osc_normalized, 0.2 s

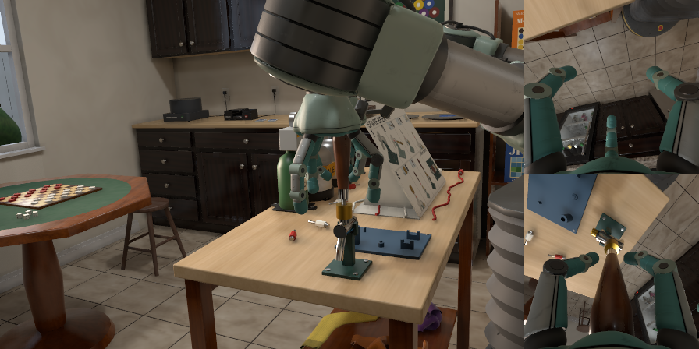R 482 112 209, 0 0 -100, -29 96 0, 42, tips 0 -30 146, 25 14 146, -25 15 146. L 357 314 229, -1 0 -100, -85 -52 0, 110, tips 0 63 146, 55 -32 147, -55 -32 147. Base. Camera -65 847 411, 71 -67 -21, -70 -71 -7

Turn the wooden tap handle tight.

[0.001, -0.002, 0.005, 0.000, 0.000, 0.615, 0.38, 0.000, 0.000, 0.000, 0.000, 0.000, 0.000, 0.000, 0.000, 0.000, 0.000, 0.000, 0.000, 0.000, 0.000, 0.000, -0.55, 0.000, 0.000, 0.000, 0.000, 0.000, 0.000, 0.000, 0.000, 0.000, 0.000, 0.000, 0.000]
